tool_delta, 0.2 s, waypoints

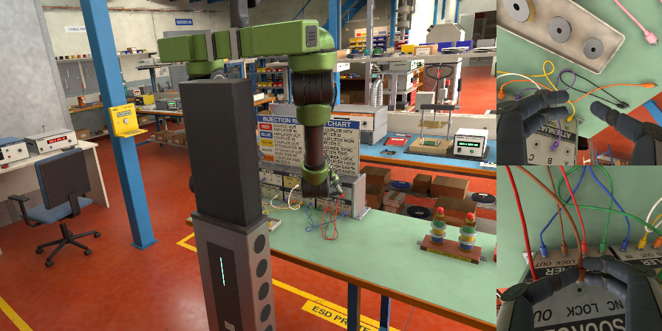R 333 718 1517, 6 96 28, -84 -10 54, 4, tips 0 -8 126, 12 12 131, -12 13 131. L -67 702 1616, 6 96 27, -98 0 22, 27, tips 0 23 129, 12 -21 131, -12 -21 131. Base. Camera 838, -3 33 94, 100 9 0

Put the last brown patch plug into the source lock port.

R500500500500500500496t500512493i500487492m500485491 L500500500500500500499t500500500i500500500m500500500 B500500500
